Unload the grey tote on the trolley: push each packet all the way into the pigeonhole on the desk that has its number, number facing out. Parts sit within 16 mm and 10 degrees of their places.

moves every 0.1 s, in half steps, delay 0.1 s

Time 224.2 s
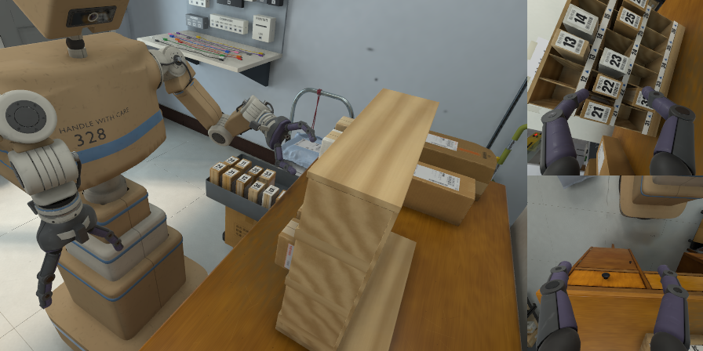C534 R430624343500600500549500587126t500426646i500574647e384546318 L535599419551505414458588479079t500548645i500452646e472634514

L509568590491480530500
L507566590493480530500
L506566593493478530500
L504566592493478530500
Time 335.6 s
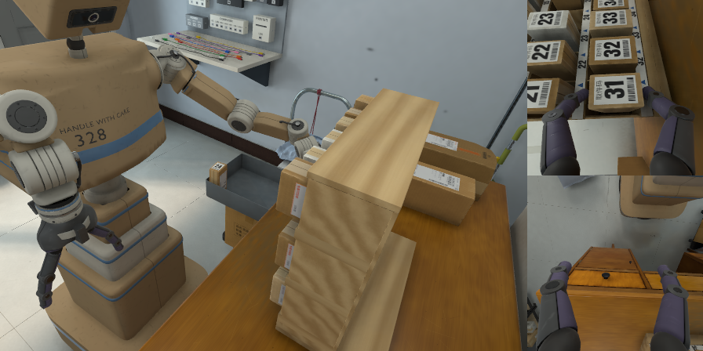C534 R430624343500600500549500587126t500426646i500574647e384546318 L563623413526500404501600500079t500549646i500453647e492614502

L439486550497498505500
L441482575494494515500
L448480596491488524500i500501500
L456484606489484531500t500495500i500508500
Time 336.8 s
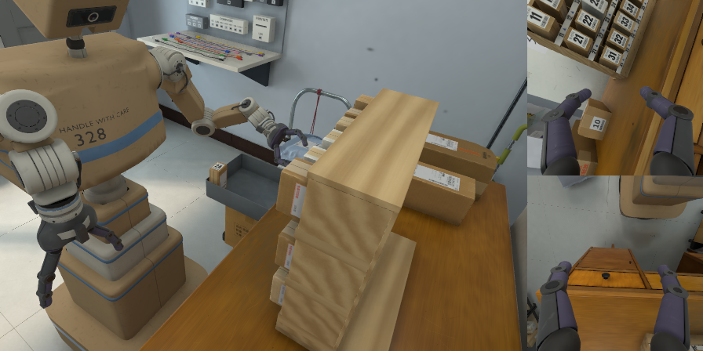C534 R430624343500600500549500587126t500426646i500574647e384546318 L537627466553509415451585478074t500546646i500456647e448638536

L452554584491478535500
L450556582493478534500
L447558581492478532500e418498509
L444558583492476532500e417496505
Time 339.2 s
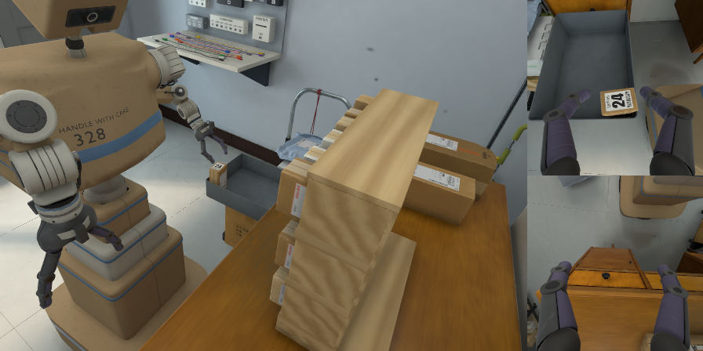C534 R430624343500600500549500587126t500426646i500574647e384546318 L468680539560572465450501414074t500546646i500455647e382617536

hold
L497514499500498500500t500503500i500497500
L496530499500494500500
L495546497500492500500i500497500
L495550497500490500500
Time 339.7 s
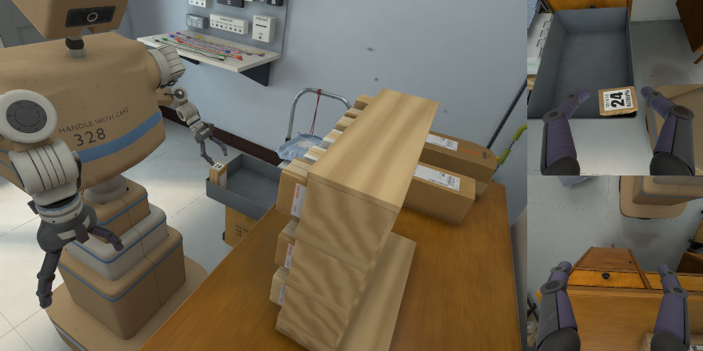C534 R430624343500600500549500587126t500426646i500574647e384546318 L467683539561572466451501413078t500548646i500454647e382619535

L496552499500490500500
L496546499500492500500
L497536499500494500500
L498524501t500493500i500506500
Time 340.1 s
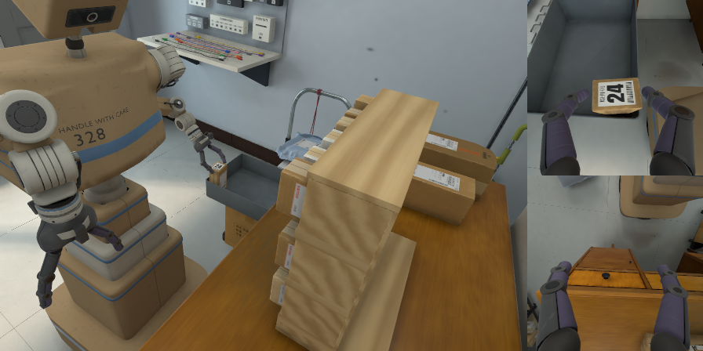C534 R430624343500600500549500587126t500426646i500574647e384546318 L467695538563571470457500410080t500549646i500452647e383624530

L498514501t500487500i500512500
Li500512500
L501500502t500500501i500501500
L501498502t500489499i500519498
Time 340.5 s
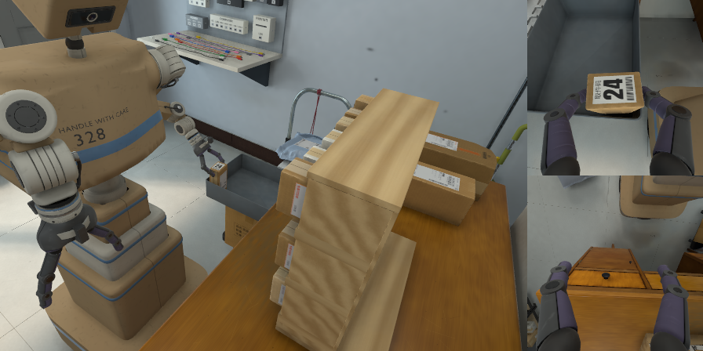C534 R430624343500600500549500587126t500426646i500574647e384546318 L467698538564571471458500409069t500542646i500456647e384624529

L500486500t500475495i500537491
L498470501t500465491i500548484
L498448501
L498426501t500465490i500549482
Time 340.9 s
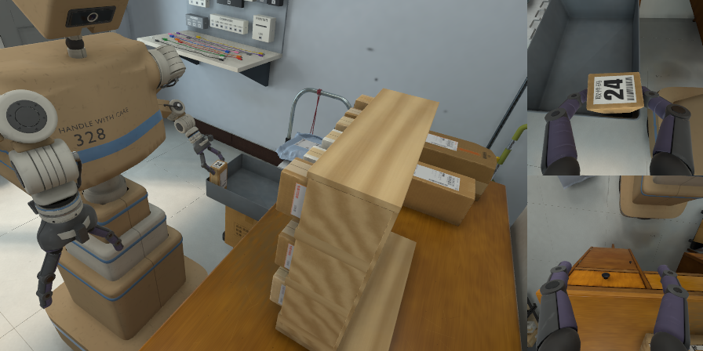C534 R430624343500600500549500587126t500426646i500574647e384546318 L467692539563572471458501409065t500541646i500459647e382622530

L498406501
L500396500
L515406495501506491500
L532424489502512482500
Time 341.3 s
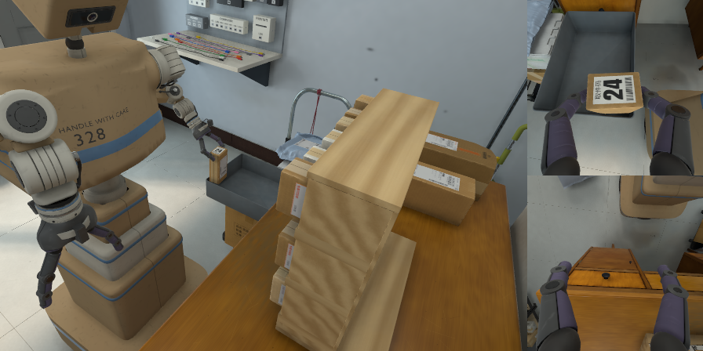C534 R430624343500600500549500587126t500426646i500574647e384546318 L467675538563572471458501409065t500540646i500459646e378616532

L547444482504520475500e514510510
L550460479506522473500
L549468475507524470500
L545468470508526468500
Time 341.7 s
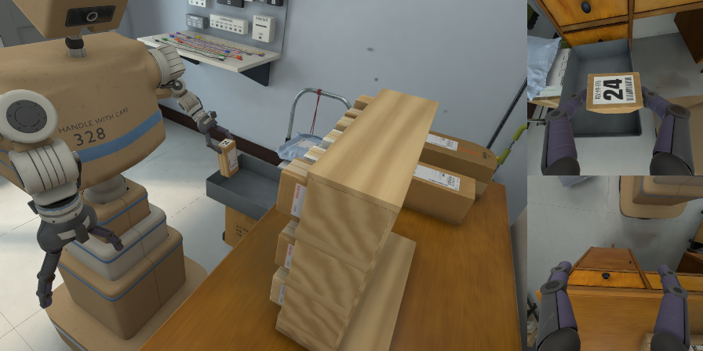C534 R430624343500600500549500587126t500426646i500574647e385546318 L477664534570562465447512416065t500540646i500459646e380616534

L542466469508524468500
L540466468506524468500
L538464464508524468500
L538464464508522468500
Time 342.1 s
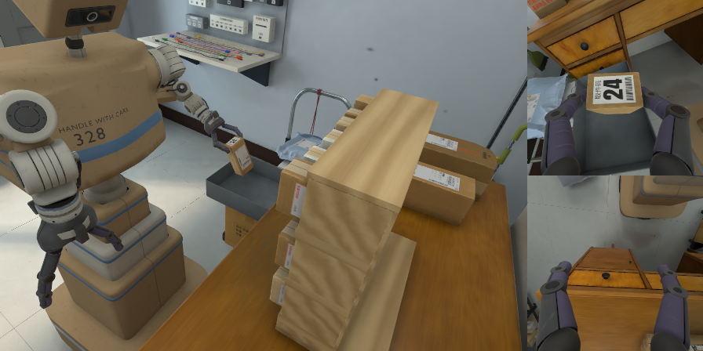C534 R430624343500600500549500587126t500426646i500574647e384546318 L486658527575548455438530428065t500540646i500459646e384620535

L538460462506522468500
L535460459506522468500
L533456455506522468500
L535454452506524466500
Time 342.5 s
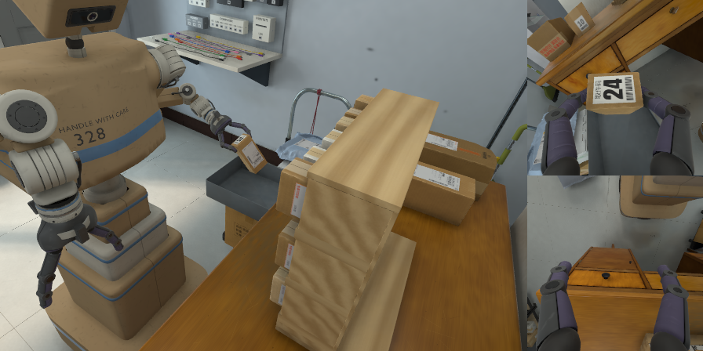C534 R430624343500600500549500587126t500426646i500574647e384546318 L493650519577533445436548440065t500540646i500459646e389624536

L532452451506524466500
L531452447506522466500
L529450442504522467500
L528450438504524467500
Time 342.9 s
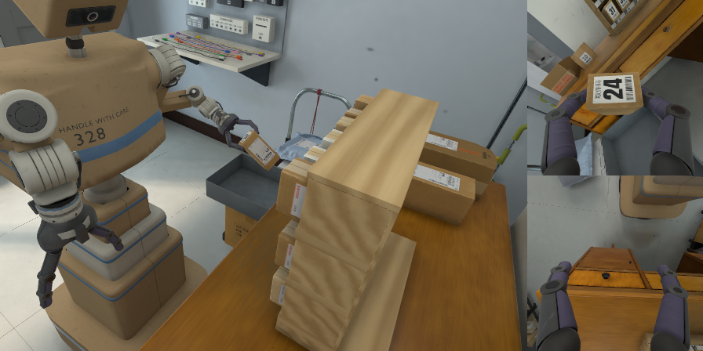C534 R430624343500600500549500587126t500426646i500574647e384546318 L501639506572517433441566453065t500540646i500459646e398630538

L526450434504524467500
L522452429504522467500
L522450421504522467500e557532487
L520452415504522467500
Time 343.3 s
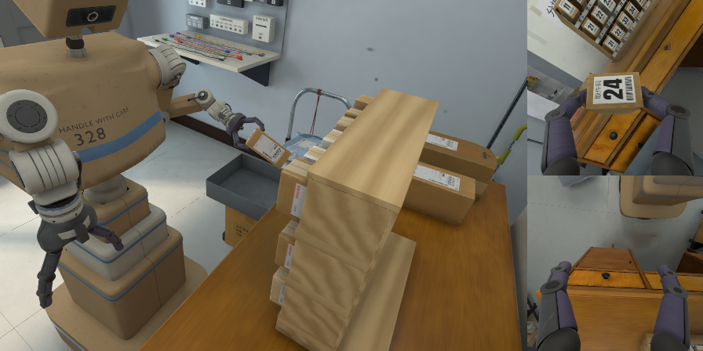C534 R430624343500600500549500587126t500426646i500574647e384546318 L506630493564505423450578463065t500540646i500459646e406633539

L517456406504520469500
L515460400505518471500
L511462395505518471500
L508466394506516475500
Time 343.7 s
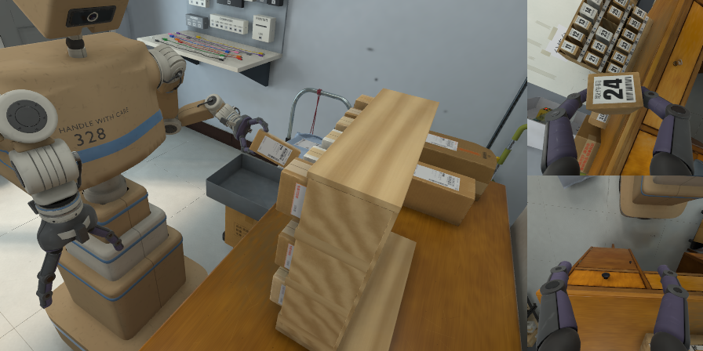C534 R430624343500600500549500587126t500426646i500574647e384546318 L509621473552494415464589472065t500540646i500459646e419639534

L506470392507514477500
L503472391507512478500
L499470391508512480500
L494470390509510482500e560514435
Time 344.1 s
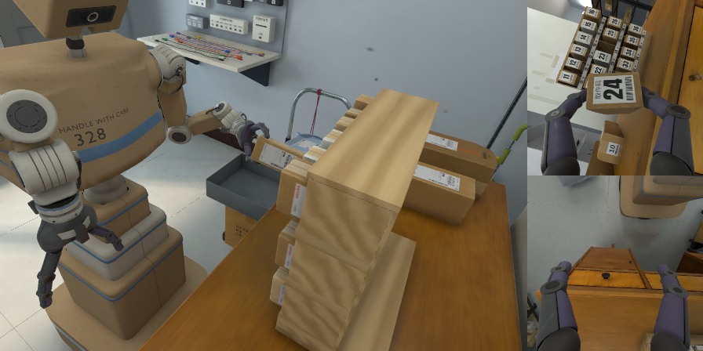C534 R430624343500600500549500587126t500426646i500574647e384546318 L510615447541491409478596480065t500540646i500459646e435645523

L491468391509510484500e558510428
L487466393510510486500
L483460394510508486500
L480460397510508486500
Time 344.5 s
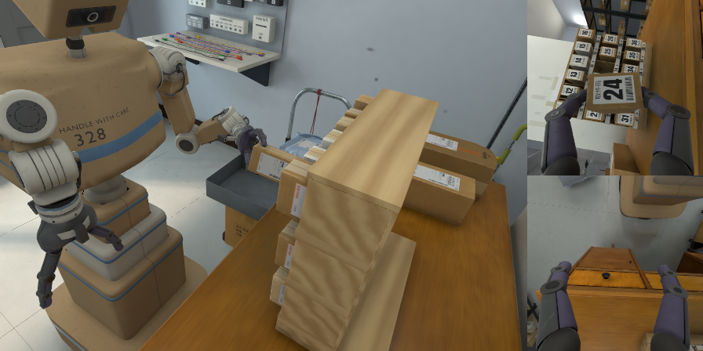C534 R430624343500600500549500587126t500426646i500574647e384546318 L508608425534492406488599488065t500540646i500459646e446646509

L477456396511508488500
L474452399511508488500
L473450408511506490500
L471452415509504490500e536474418
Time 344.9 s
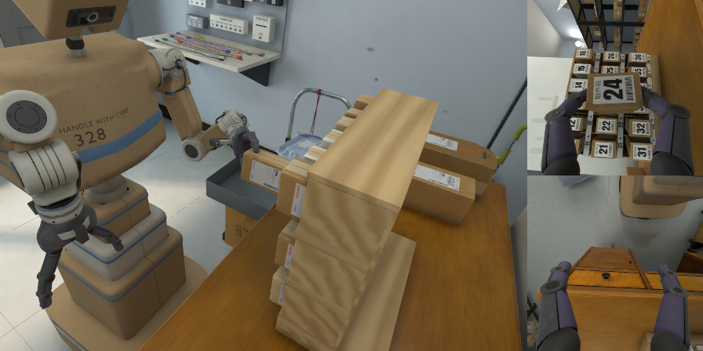C534 R430624343500600500549500587126t500426646i500574647e384546318 L504600406529496404496600495065t500540646i500459646e453644497

L474460435508504493500e525476430
L478468453507502496500e519480449
L488480477e512486473
hold
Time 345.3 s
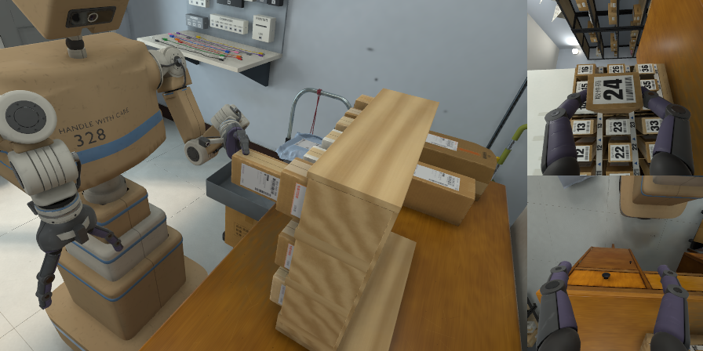C534 R430624342500600500549500587126t500426646i500574647e384546318 L499593393527500404500600501065t500540646i500459646e460638482

hold
L499498503
hold
hold
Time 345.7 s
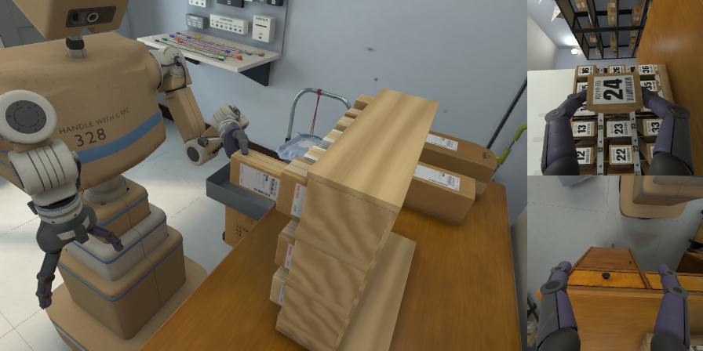C534 R430624343500600500549500587126t500426646i500574647e384546318 L499593393527501404500600501065t500540646i500459646e460638482

hold
hold
L499496504
L500496506
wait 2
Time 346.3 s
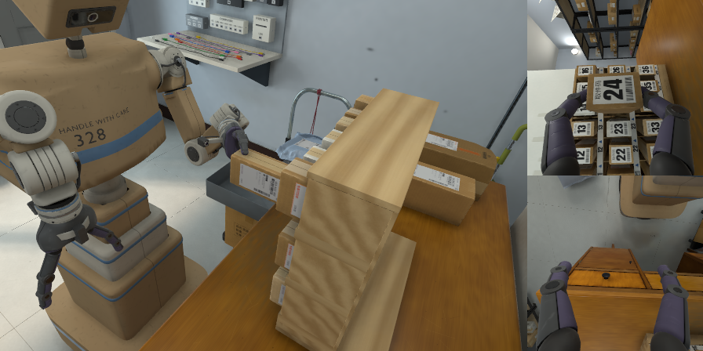C534 R430624342500600500549500587126t500426646i500574647e384546318 L499593393527501404500600501065t500540646i500459646e460638483

hold
L518496492499502498500
L538494481
L554494473
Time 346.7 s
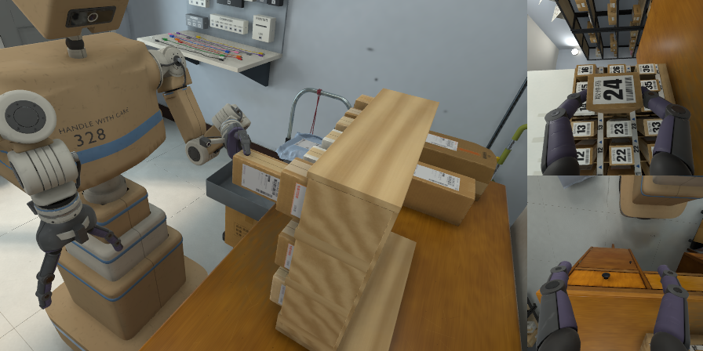C534 R430624343500600500549500587126t500426646i500574647e384546318 L502593392526500403501600501065t500540646i500459646e461638482

L557494470
L566496463
L573496459
L580500456
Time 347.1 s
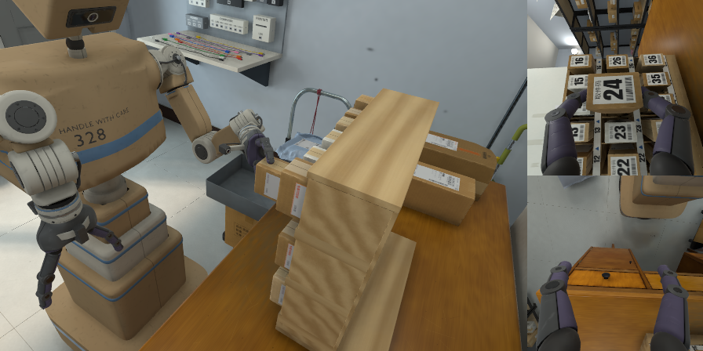C534 R430624343500600500549500587126t500426646i500574647e384546318 L517593383525500403501600500065t500540646i500459646e470631477

L582504455
L577506459
L564504466t500474494i500539489
L547500476t500491499i500514499
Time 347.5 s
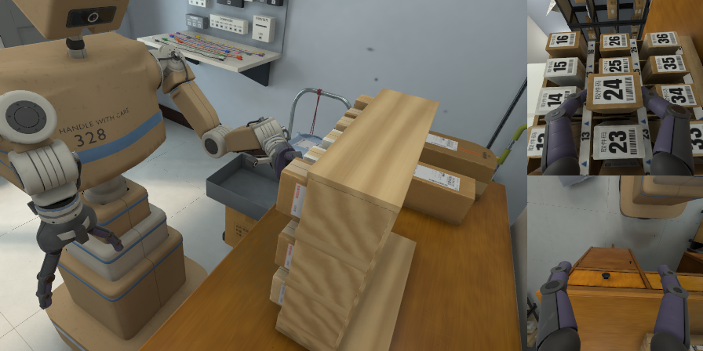C534 R430624342500600500549500587126t500426646i500574647e384546318 L531594374525500403501600500065t500540646i500459646e476624474

L531496485t500501500i500499500
L517496494t500503500i500497500
L508498497t500504500i500496500
Lt500507500i500493500
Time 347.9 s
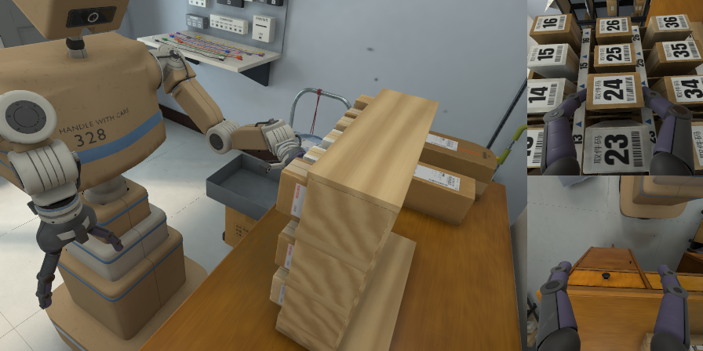C534 R430624343500600500549500587126t500426646i500574647e384546318 L537594371526500403501600500072t500544646i500456647e481618471

L495496504t500507500i500495500
L484496510t500503500i500498500
L474498517
L455498528
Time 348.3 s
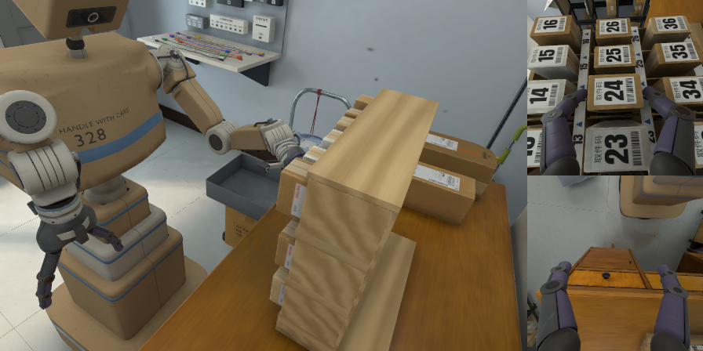C534 R430624342500600500549500587126t500426646i500574647e384546318 L535594372526500403501600501083t500550646i500451647e480618472

L439498538e462544513
L423496547e453550516
L412496553t500505500i500494500
L410498554t500519500i500483500
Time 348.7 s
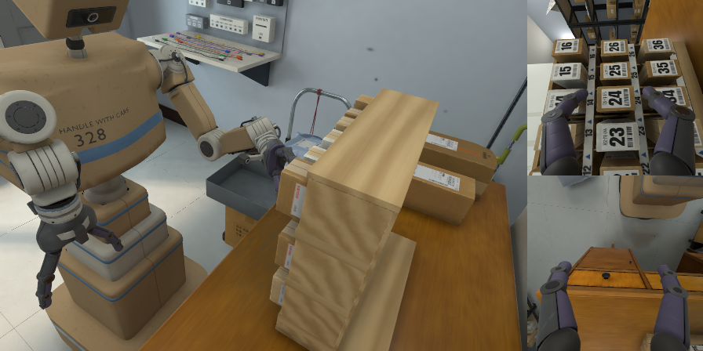C534 R430624342500600500549500587126t500426646i500574647e384546318 L522594380526500404501600501082t500550646i500451647e472627475

L417498549t500522501i500476500
L431498540
L449498530
L472498516t500504499
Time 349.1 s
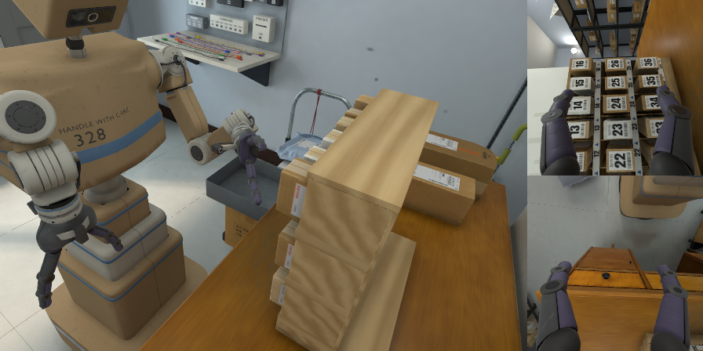C534 R430624343500600500549500587126t500426646i500574647e384546318 L506594390527500404501600500126t500573647i500426647e462637481

Lt500502499
hold
hold
hold
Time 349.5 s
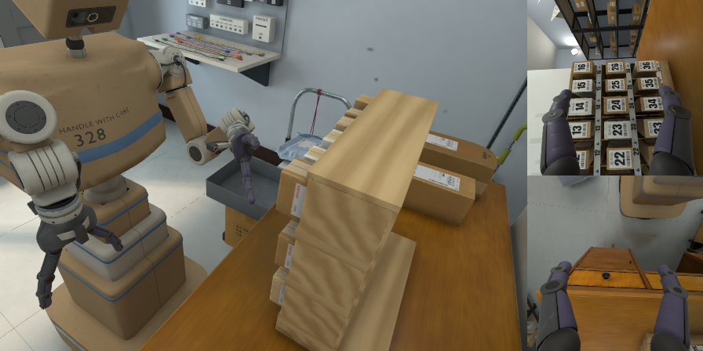C534 R430624342500600500549500587126t500426646i500574647e384546318 L505594390526500403501600500126t500574646i500426647e462637481

hold
hold
hold
hold
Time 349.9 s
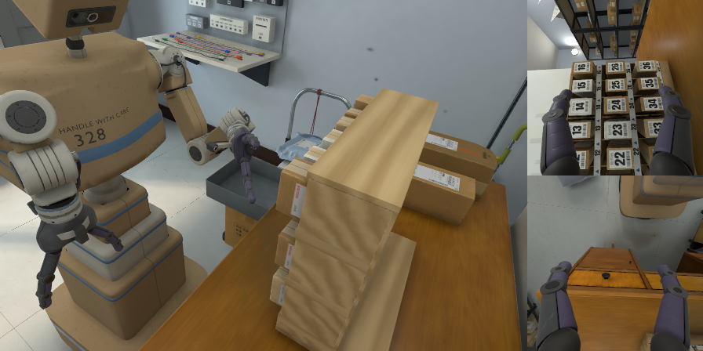C534 R430624343500600500549500587126t500426646i500574647e384546318 L505594390526500403501600500126t500574646i500426647e462637481

hold
hold
hold
hold
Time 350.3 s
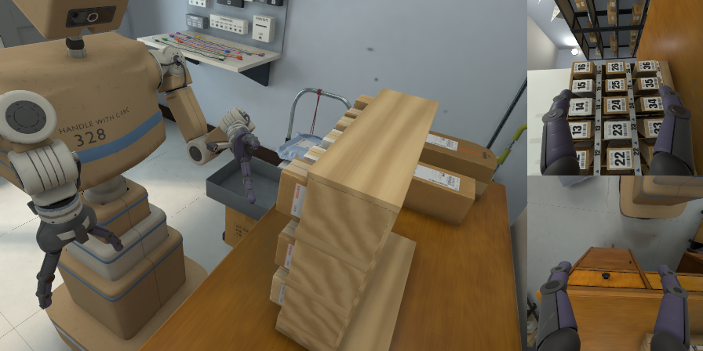C534 R430624343500600500549500587126t500426646i500574647e384546318 L505594390526500403501600500126t500574646i500426647e462637481

done
